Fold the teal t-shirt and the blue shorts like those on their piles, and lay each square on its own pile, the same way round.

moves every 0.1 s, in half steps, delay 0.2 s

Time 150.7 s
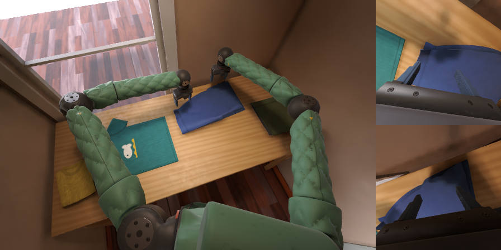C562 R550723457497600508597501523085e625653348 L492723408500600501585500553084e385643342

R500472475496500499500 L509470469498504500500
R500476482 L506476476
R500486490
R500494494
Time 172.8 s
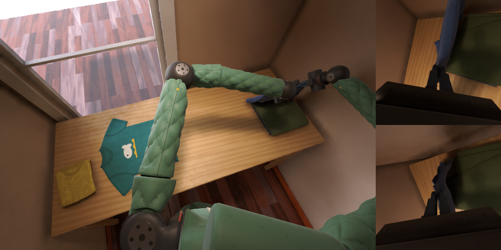C562 R670701425483586548525551418007e711650275 L623701408519580556529550419007e489626367

R503498481502500500500 L504498483502500501500
R502498485 L500496485502500501500e522504497
R501498489502500501500 L501496487
R498496492
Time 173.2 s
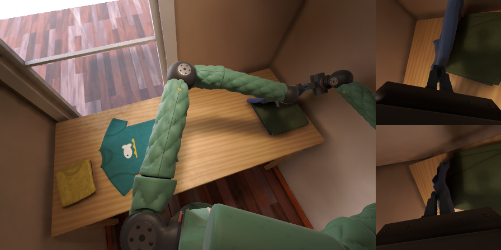C562 R672701420483585550525552419007e713651270 L625701404519579558528552420007e491626367

R499494494500500500500
R498494499
hold
L497496497
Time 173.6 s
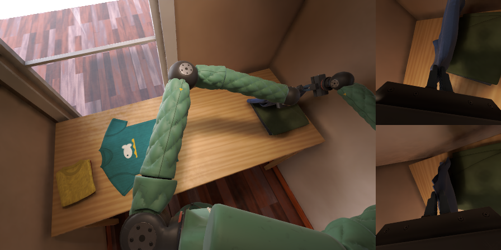C562 R672701419482585550525553419007e714651268 L626701403519579559528553420007e492625366

hold
hold
hold
hold
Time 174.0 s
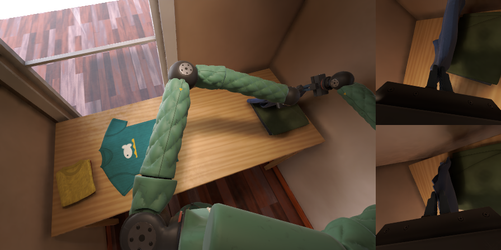C562 R672701419483585550525553419007e714651268 L625701403519579559528553420007e492625366

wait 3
R499498494 L499498494502500500500
R500500490502500501500 L500500490504500499500
R502502485504500501500 L500502485504500501500
R504504483504500501500 L504504483504500501500
R505506480504500501500 L505508480505500503500
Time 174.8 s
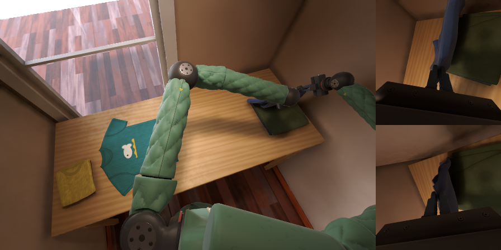C562 R672702418482585550525553419007e714651267 L626702402519578559528554420007e492625366

R507510478507500502500 L506512476507500502500
R508514473507500502500 L506514474507500502500
R509516471507500502500e508508475 L507516471507500502500
R507516469509500502500 L509518469509500502500e540516494
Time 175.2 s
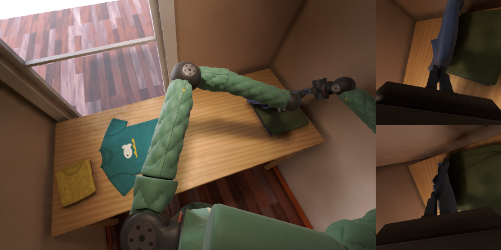C562 R674704415481582553524557421007e716653262 L627704398518576562527557422007e495625366

R509518469509500504500 L509520469509500502500e537512493
R509520469509500504500 L507520469509500504500
R509522471509500502500 L507522469509500504500
R508520473509500502500 L507522471509500504500
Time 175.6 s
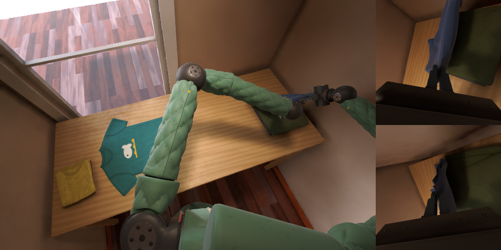C562 R676708410480579557523561424007e719653254 L629708393517573566526561425007e500626365

R507524471507500502500 L508524473509500502500
R506522474509500504500 L507524471507500502500
R508524473509500504500 L505524472507500502500
R506524474509500502500 L506524474509500504500
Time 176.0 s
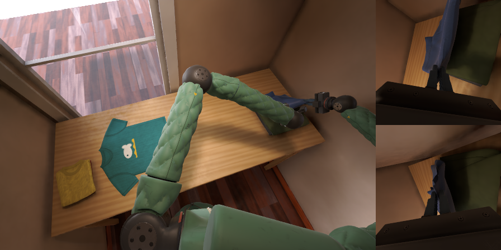C562 R678714403478575562522566428007e721656247 L632714387515569571525567430007e506628363

R506524474509500502500 L506524474509500504500e543520489
R506526474509500504500 L506526474509500502500e541522490
R506524476509500504500 L506524476509500502500e542520487
R506526474507500502500 L504528476509500504500e540526488
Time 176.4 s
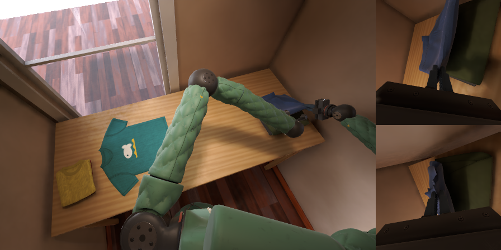C562 R680720398477570567520571433007e722657240 L633720382514565574523571434007e512630362

R504524476507500502500 L506524476509500504500e538528488
R504524476509500502500 L504526476509500502500e538530488
R504528476509500502500 L504528476507500502500e536532489
R505526478509500502500 L504528476507500502500
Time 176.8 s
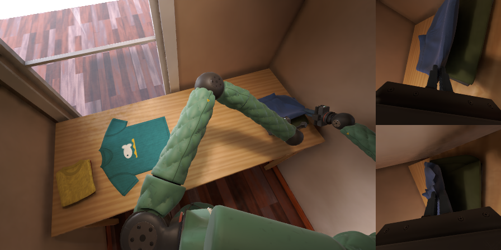C562 R682726394475566571519575437007e723658234 L635726377512561578521576438007e519633360

R503526479507500502500 L503526479507498502500e527550493
R503526479507500502500 L503526481507500502500e518568498
R501522481507500502500 L503522481507500502500e519558495
R500516485 L500516485507500502500e519544493
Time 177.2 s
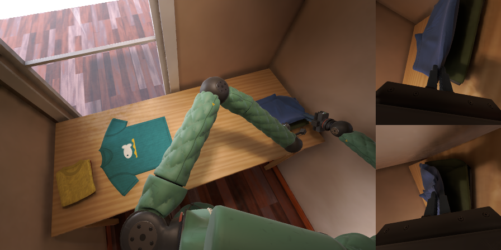C562 R684733389474561575517579441007e723659230 L637732373511557581520579442007e524638358

R499512488504500501500e499510504 L501514487e516546496
R498510490e499506511 L500510490504500501500e504550501
R499504494502500501500e499500513 L499504494e504542499
Re499508513 L499504494e505534495
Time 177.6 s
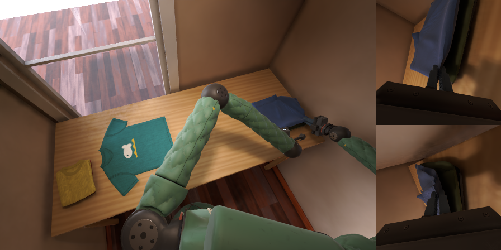C562 R684737387473559576516581444007e723661227 L637737370510554584519581445007e525648358

R495496497 Le509516496
hold
hold
L498496499
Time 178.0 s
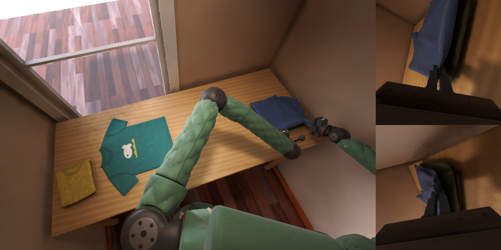C562 R685739386472557577516582445007e723660227 L638739369510553584519582446007e525652359

hold
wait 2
R496492499502500500512 L496492501500500500512
R494488501502500500527 L495488503500500500527
R494484501 L497484503
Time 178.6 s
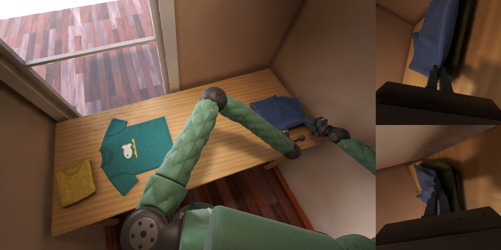C562 R685739386472557577516582445007e723660227 L638739369510553584519582446007e525652359

R494480500 L498482499
R498482490 L501484487
R502486477 L504486476
R508488465 L510490465
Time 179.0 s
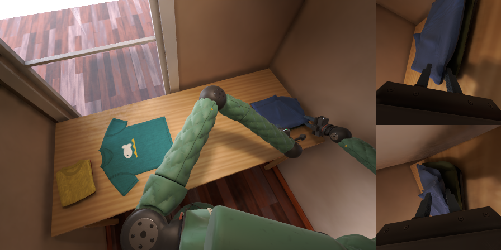C562 R685736386472557578516582446034e723660227 L638736370510553584519582446034e524651359

R511488460 L511490460
R503488472498502499500 L507488469498498500500
R499488486 L500484485496498499500
R493486498495500497500 L495480495494498500500
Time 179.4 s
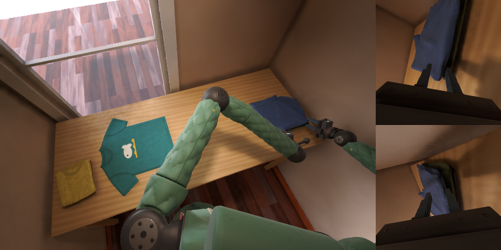C562 R687734380472557578516582445034e724658221 L640734363510553584519582446034e527651358

R495484497493500498500e499506513 L492476494492496500500e500494500
R494478493493500498500e500502508 L491470490490496500500
R497476488493500498500e500498508 L492464485487496499500
R495472489491500496500 L487460483485494500500
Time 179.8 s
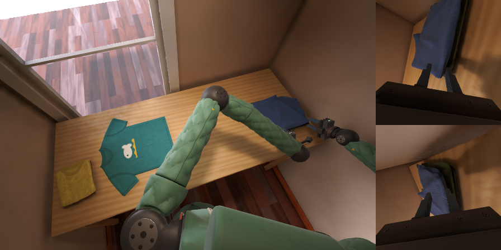C562 R687732379474560576516580443034e724658219 L639731362509557582520580443034e526649358

R494470491488500495500 L485458483484492500503
R493468489488500495500 L482460486480492501500
R493464489486500495503 L478464487479492499500
R493460489484500496500 L472468488482494500500
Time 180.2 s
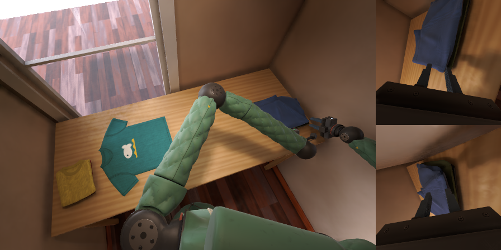C562 R687727377476566571519575437034e724656218 L637723358505566575523572435034e522647360

R491460488484500494500 L467472490484496500500
R491460488486500493500 L463474493485498500500
R489462488486500493500 L459476492485498500500e467498510
R487462489486500495500e501496522 L457476492486498501500
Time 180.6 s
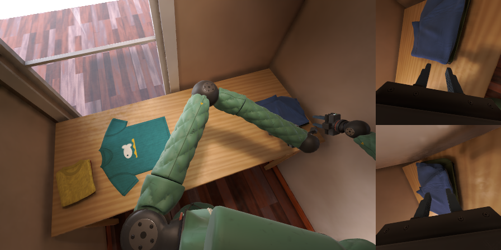C562 R686719375478574564522567429037e724655218 L632717356502576565525563426037e515647362

R485462489484498496500 L451476494484498502500e462502512
R483456490486498495500 L447472495485496500500
R478468487484498494500 L439484495485496500500
R477460489486500493500 L437476497485498500500
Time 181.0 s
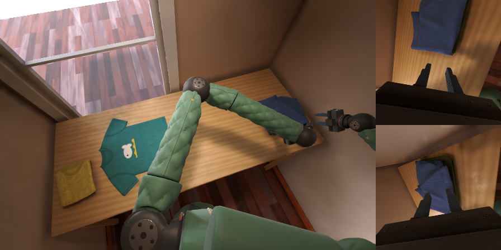C562 R684712373481581555524559423037e724654219 L622712355501582557526555420037e506644365

R476462487486500493500 L435480498484498502500
R476464485486500495500 L432482498484498502500
R474464486484498496500e499488535 L425482498486498501500e433504511
R470466487484498496500 L419484499485496500500e428502508
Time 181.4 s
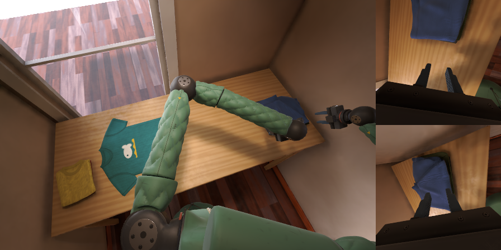C562 R679705371485587547527549417037e724653223 L610708355500588547528546415037e492646369

R466464488484500494500e498490540 L416482502484496500503
R468468485486500493500 L412488503484498502500
R466462488486500495503 L411482506486498501500
R463470484484498496500 L406492505486498501500
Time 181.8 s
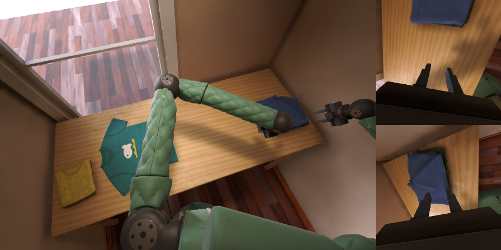C562 R673698368488592537529539412037e723652228 L593705355499593537529536411037e475646370

R462466487486498493500 L401488508485498500500
R460466487486498493500 L395490510484496500500
R459468485486500495500 L395490510486496501500
R459470485486500495500 L394490512486498501500
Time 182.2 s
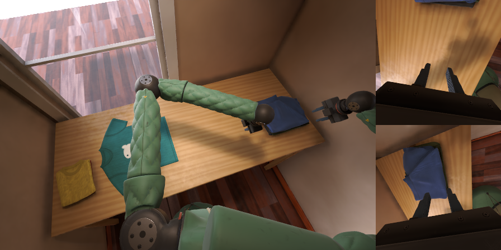C562 R666692366491596527531529410040e723649235 L573704357499596528530527408040e454647370

R462472487486500495500 L398492511486498501500
R464476488489500497500 L408494511488498501500
R467478490489500497500 L416496511490498500500
R470482489491498496500 L424496511490498500500
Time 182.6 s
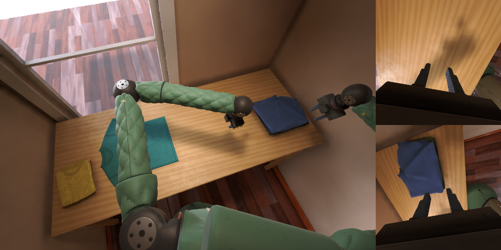C562 R658686363494598518532519407040e722648242 L552702360498598518532517407040e430649365

R471482491493498496500 L431496511492498502500e438500476
R475484492493500498500 L440496509494500501500e447498478
R480486495494500500500 L452496506496500499500e458502482
R486492495496500499500 L462500503496498499500
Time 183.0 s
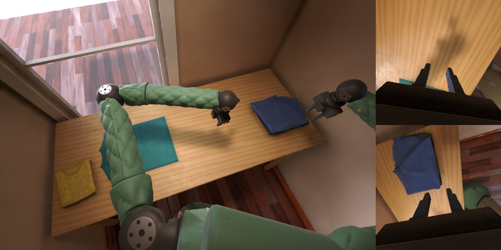C562 R652683361497599512533512407040e720646248 L537702362497599511533512406040e414650359

R489492497498500499500 L472498505496498501500
R493494496 L484498502
R495496497
hold
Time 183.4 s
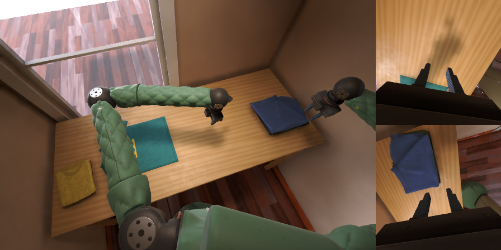C562 R650682361498600509533509406040e720645251 L530702364497600508533509406040e406650355

hold
R498498509 L498496499
R498504523500500500505
R496510540498500499500
R496516550498500499510
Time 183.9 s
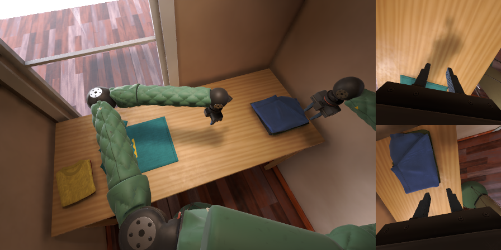C562 R650682362497600509533509406040e719645252 L530702364497600508533509406040e405650355

R497524563498500499500e478502567
R497530571498500499504e475504572
R498534575498500499500e473506573
R497536571498500499505
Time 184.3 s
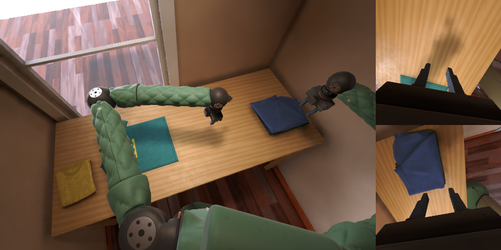C562 R650686372498600507533507406050e717645261 L530702364497600508533509406040e405650355

R496540567498500499500
R496542565498500499505
R497546563498500499500
R499546560498500499505
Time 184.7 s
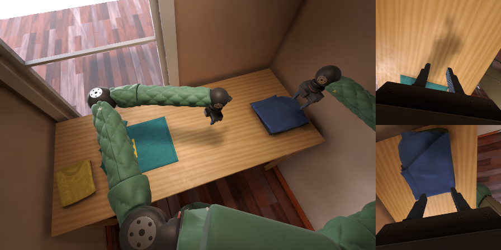C562 R649694388499600504533505406059e711647274 L530702364497600508533509406040e405650355

R498550556
R497552554500500498505
R498550550498500499500
R498552548498500499500
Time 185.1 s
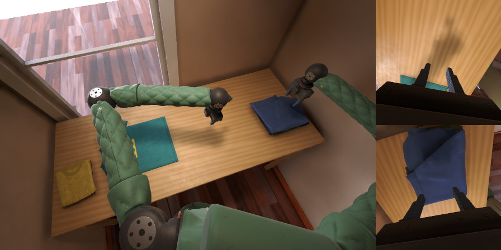C562 R649706401499600502533502406069e706651285 L530702364497600508533509406040e405650355

R499554544e465522550
R499556537
R499552529
R498548523
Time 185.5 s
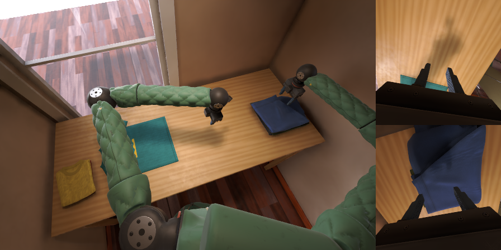C562 R649717411500600500533500406074e700655294 L530702364497600508533509406040e405650355

R498534517
R497522511
R497510503
hold
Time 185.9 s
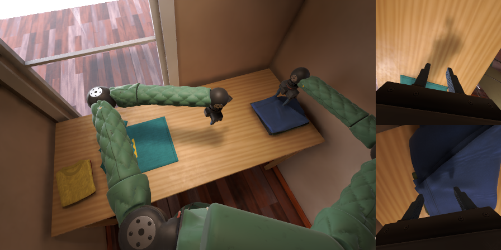C562 R650728417500600500533500406074e696659299 L530702364497600508533509406040e405650355

hold
hold
hold
R498500500
R498504500
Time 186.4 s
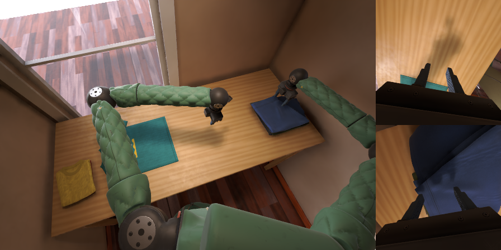C562 R649730418500600500533500406074e696660299 L530702364497600508533509406040e405650355

R498508500
R499508502
R499508502
R498506500
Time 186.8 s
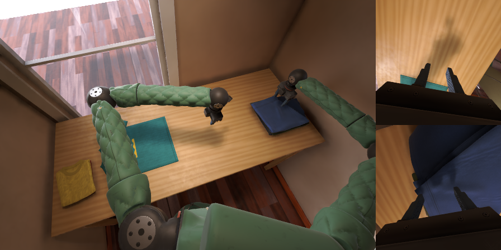C562 R649731418500600500533500406074e696660300 L530702364497600508533509406040e405650355

R498506499498500499500
R498508499
R498508499500500500500
R498508499
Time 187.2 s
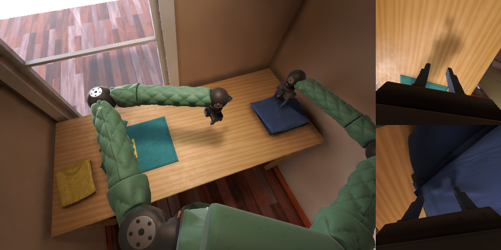C562 R649734419500600499533499406074e695661301 L530702364497600508533509406040e405650355

R498508499
R498508499
R499508496
R499508496
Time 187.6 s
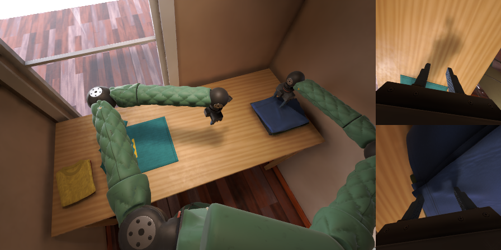C562 R649736419500600500533500406074e695662301 L530702364497600508533509406040e405650355

R498508499
R498508499
R498508499
R498508499
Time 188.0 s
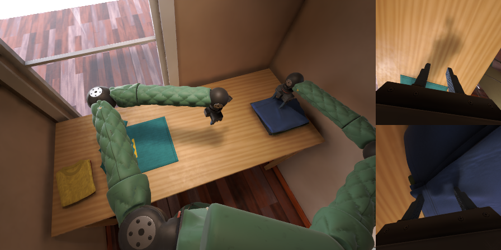C562 R649739419500600500533500406074e694663301 L530702364497600508533509406040e405650355

R498508499
R498508499
hold
hold
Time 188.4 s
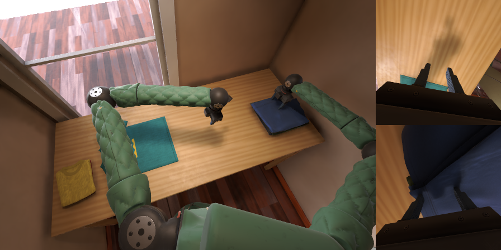C562 R649741419500600500533500406074e694665301 L530702364497600508533509406040e405650355

R500500498
hold
R498498499500500500497
R497492497 L496498501500502500500
R497482497 L492498502500504500500
R497470497 L489498505500506500500
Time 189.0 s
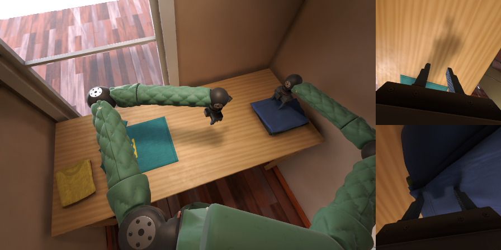C562 R649742419500600500533500406074e694665301 L530702364497600508533509406040e405650355

R495460495 L485496508500508500500
R494450491 L480496511500510500500
R491444488e495480512 L477496514500510498500
R488444484500504500497 L475498516498512499500
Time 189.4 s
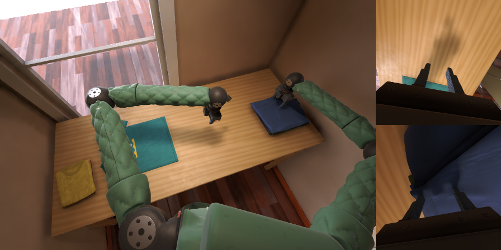C562 R649737418500600500533500406071e695663301 L528702365497600508530509405040e404650354

R481442480500508500500 L474498519498516500500
R474440471500514500500 L472498521498516500500
R465438466500518500495 L470498522500516500500
R456440457500518500500 L468498522500518500500
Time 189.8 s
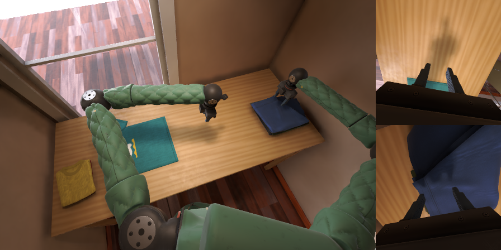C562 R647726415500600500531500405068e697658299 L523702369498600507521507402040e399651352

R449442451500518500497 L467496523498518500500
R441446447500518500500 L468498522498518500500e483500490
R438454443498518500497 L468498522498518500500e483498490
R438462441498520500500 L469498524500518500500
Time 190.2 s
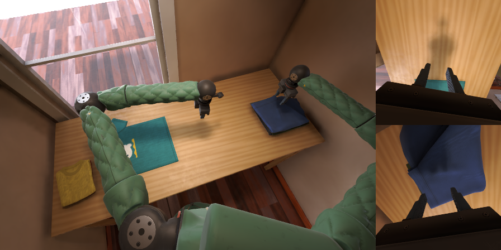C562 R639714407500600501518501402060e699654295 L517702374499600506508506401040e394651348

R440468441498520500500 L468498522500516500500
R440478443500518500500e497494505 L468498522498516500500
R442486442500518500496e496496507 L468498522498518500500
R445494444500520500500e496502507 L470496522498518500500
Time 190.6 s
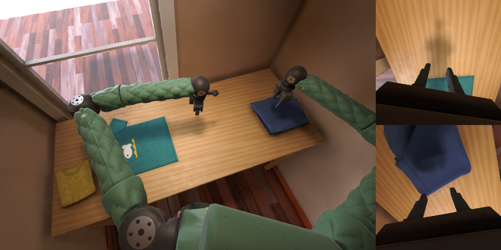C562 R626706396500600500504500400057e701651293 L511702379499600505496505400040e389650345

R445498444498520500500e495506512 L470498522498518500500
R445498444498520500500e492500510 L471496524500518500500
R444498442500520500496e494502510 L469498524500518500500
R444496442500522500500 L468498522498516500500
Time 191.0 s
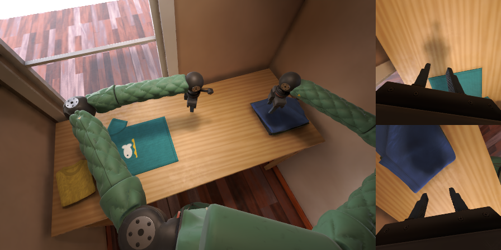C562 R615705384501600500490500400053e702650292 L505702384500600504483504402040e385650342

R446494441500520500500 L470496520498516500503
R446498439499520502500 L470498522498518500500
R446498441499520502497 L471498524500518500500
R443498438500522500500 L471498524500518500500
